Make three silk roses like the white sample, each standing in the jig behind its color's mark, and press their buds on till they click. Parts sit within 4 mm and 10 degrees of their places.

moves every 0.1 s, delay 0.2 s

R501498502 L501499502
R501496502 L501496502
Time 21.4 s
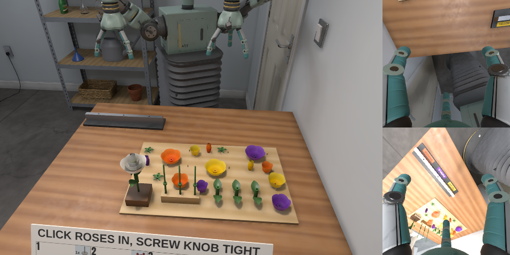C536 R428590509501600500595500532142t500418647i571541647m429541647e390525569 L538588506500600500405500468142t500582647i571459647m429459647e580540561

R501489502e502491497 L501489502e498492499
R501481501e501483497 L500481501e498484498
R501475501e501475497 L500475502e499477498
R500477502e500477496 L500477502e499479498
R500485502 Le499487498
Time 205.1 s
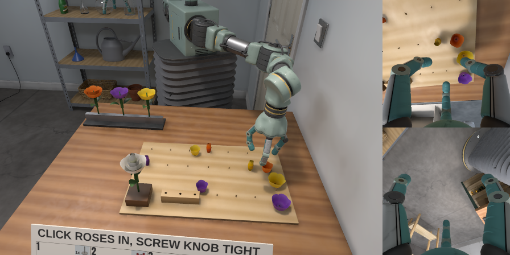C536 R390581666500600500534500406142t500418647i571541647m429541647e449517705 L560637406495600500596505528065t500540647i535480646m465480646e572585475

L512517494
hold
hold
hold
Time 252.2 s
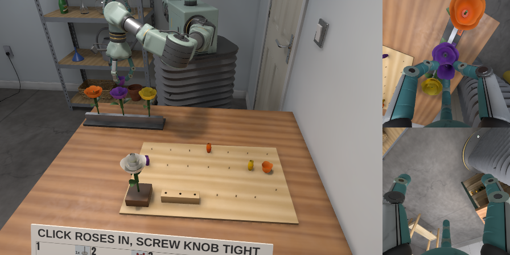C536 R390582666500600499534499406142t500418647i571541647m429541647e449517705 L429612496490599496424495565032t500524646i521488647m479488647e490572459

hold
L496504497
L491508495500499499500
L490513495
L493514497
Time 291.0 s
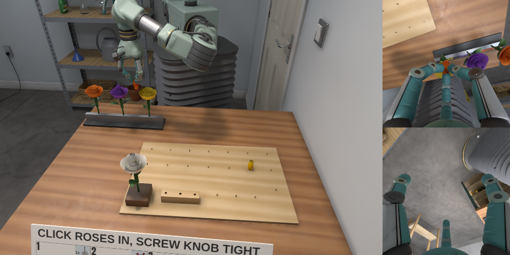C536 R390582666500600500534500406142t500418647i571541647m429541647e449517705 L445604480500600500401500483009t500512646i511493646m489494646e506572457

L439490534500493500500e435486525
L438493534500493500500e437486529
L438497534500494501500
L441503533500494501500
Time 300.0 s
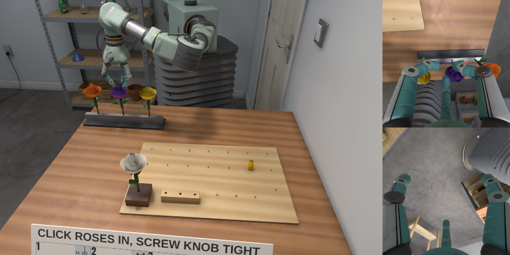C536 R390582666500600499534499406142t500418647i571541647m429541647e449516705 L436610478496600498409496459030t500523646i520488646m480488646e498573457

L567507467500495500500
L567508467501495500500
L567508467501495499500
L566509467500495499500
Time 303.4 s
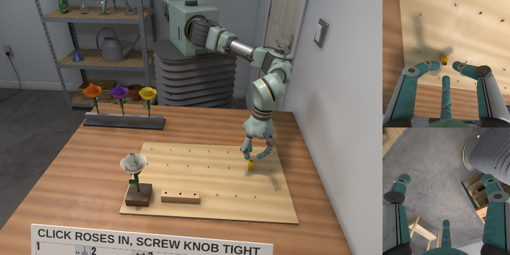C536 R390581666500600500534500406142t500418647i571541647m429541647e449517704 L553645418495600498423495436030t500523646i520488646m480488646e581593484

L503511500
L504517500
L503519500
L502517501
L501514501
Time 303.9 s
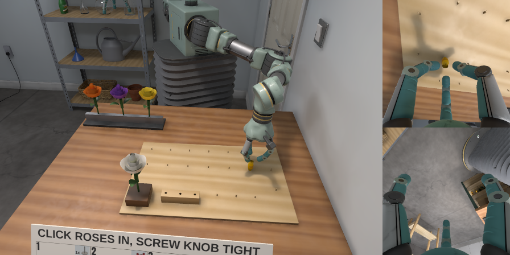C536 R390581666500600500534500406142t500418647i571541647m429541647e449517704 L553649418495600498423495436030t500523646i520488646m480488646e581594485

hold
L500503501
hold
hold
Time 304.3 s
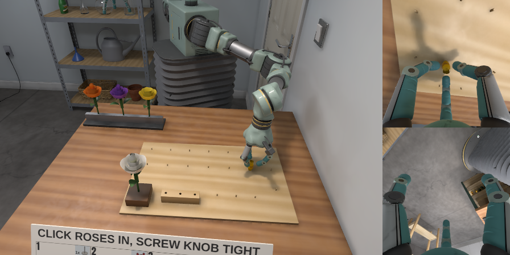C536 R390581666500600500534500406142t500418647i571541647m429541647e449517704 L554654418495600498423495436030t500523646i520488646m480488646e581597485

hold
Lt500496500i496502500m503502500
hold
Lt500496500m503502500
Lt500496500i496502500m504502500
Lt500496500m504502500
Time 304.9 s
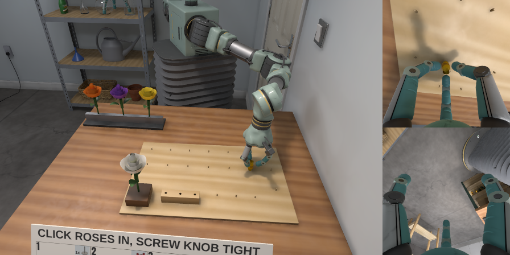C536 R390581666500600500534500406142t500418647i571541647m429541647e449517704 L554654418495600498423495436025t500520646i518490646m482489646e581597485

Lt500496500i496502500m504502500
Lt500496500i496502500m504503500
Lt500496500i496502500m504503500
Lt500500501i496502500m500501500
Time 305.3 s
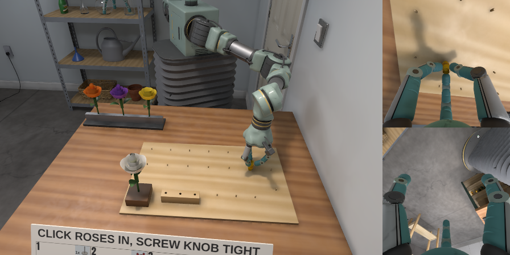C536 R390581666500600500534500406142t500418647i571541647m429541647e449517704 L554654418495600498423495436016t500515646i514492646m486492646e581597485

Lt500497498i496503497m505503497
Lt500490495i489507493m513507493
Lt500486492i484509489m518510489
L501493501t500489495i488507493m514508492
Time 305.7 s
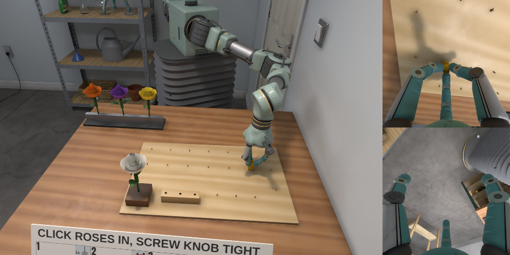C536 R390581666500600500534500406142t500418647i571541647m429541647e449517704 L554654418495600498423495436013t500514647i512493647m487493647e581597485

L500483502500501500500t500490495i488507493
L496469505500506499500e501486498
L489456510500512499500
L481450516500519499500
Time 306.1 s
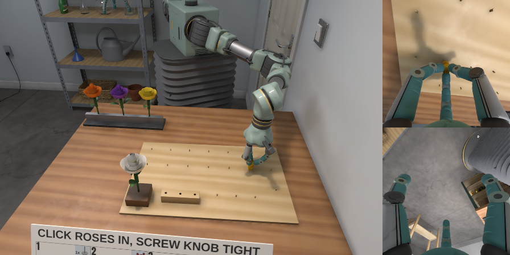C536 R390581666500600500534500406142t500418647i571541647m429541647e449517704 L554653418495600498423495436010t500513646i511494646m489493646e581596485

L474452521499523499500
L469459525499525499500t500488494i486508492m515509491
L467465526499525499500t500487493i484509490m516510489e501482500
L468471526500525499500t500485492i482510489m518511488e499486498
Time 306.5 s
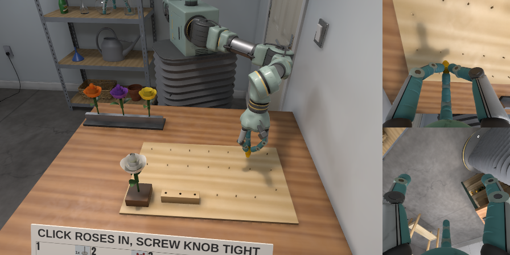C536 R390581666500600500534500406142t500418647i571541647m429541647e449517704 L549639422496600499414496450010t500513646i511494646m489493646e582588485

L468475525500525500500
L469478525500525500500
L470480524500525500500t500488493i485508491m515509490
L470481524500525499500t500490495i488506493m512508493
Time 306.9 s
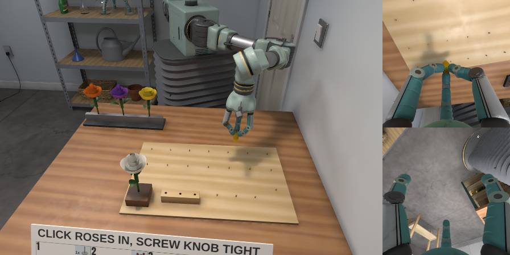C536 R390581666500600500534500406142t500418647i571541647m429541647e449516704 L539630429497600499404496472009t500513646i511494646m489493646e582583485

L471482524500525499500
L471483524500525499500e490491491
L471485523500526500500m513508492e489494490
L471486523500526500500
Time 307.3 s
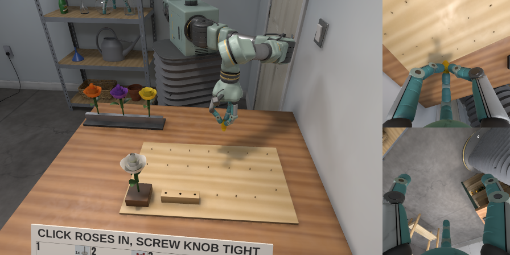C536 R390582666500600500534500406142t500418647i571541647m429541647e449516705 L528623437497600499400497504010t500513646i511494646m489493646e581579483

L472486523500525500500
L472487523500525500500
L472487523500525500500
L472488522500525500500
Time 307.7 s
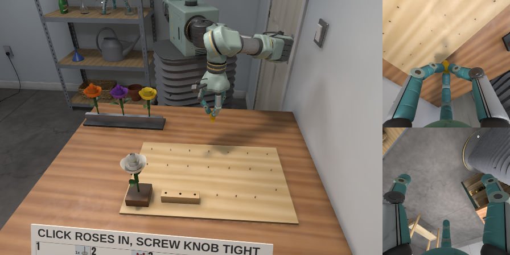C536 R390581666500600500534500406142t500418647i571541647m429541647e449517704 L519619444498600500405498532010t500513646i511494646m489493646e578576480

L471488523500525499500e482497485
L472489522500525499500e480499484
L471489523501526499500
L471489523501526500500
